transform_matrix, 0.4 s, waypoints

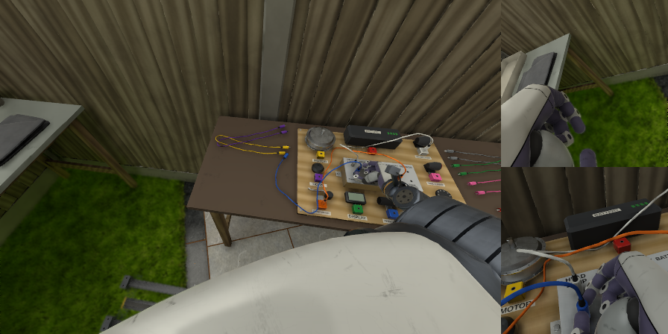R 341 -548 868, 64 32 -70, 49 -87 5, 2, tips 18 34 107, 19 57 109, 6 45 63, -10 43 56, -22 42 50. L 390 469 1136, 0 0 -100, -100 1 0, 10, tips 17 -29 107, 18 -65 108, 6 -43 74, -10 -40 66, -21 -40 59. Base. Head -22 55. Camera 116 -27 1474, 53 -22 -82, -38 -93 0
right matrix: 0.592 0.489 0.641 0.341 0.377 -0.871 0.315 -0.548 0.712 0.055 -0.700 0.868; gripper: 0.002; thumb: 0.018 0.034 0.107; index: 0.019 0.057 0.109; middle: 0.006 0.045 0.063; ring: -0.010 0.043 0.056; little: -0.022 0.042 0.050
left matrix: -0.006 -1.000 0.004 0.390 -1.000 0.006 0.001 0.469 -0.001 -0.004 -1.000 1.136; gripper: 0.010; thumb: 0.017 -0.029 0.107; index: 0.018 -0.065 0.108; middle: 0.006 -0.043 0.074; ring: -0.010 -0.040 0.066; little: -0.021 -0.040 0.059
base: 0.000 0.000 0.000
head: -0.387 0.959

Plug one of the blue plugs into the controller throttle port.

right matrix: 0.609 0.430 0.667 0.340 0.355 -0.899 0.255 -0.547 0.709 0.081 -0.700 0.861; gripper: 0.000; thumb: 0.022 0.063 0.084; index: 0.025 0.030 0.085; middle: 0.006 0.045 0.062
left matrix: -0.006 -1.000 0.004 0.390 -1.000 0.006 0.002 0.469 -0.002 -0.004 -1.000 1.137; index: 0.017 -0.064 0.108
